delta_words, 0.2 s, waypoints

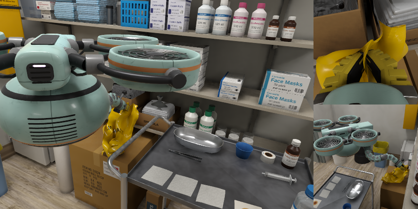R -178 595 1304, 36 61 70, 89 0 -46, 0. Camera 1348, 2 39 92, 100 -6 0

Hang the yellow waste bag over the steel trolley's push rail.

R left 9 up 9 near 36 tipnear 2 cw 2 tipleft 2 close 1
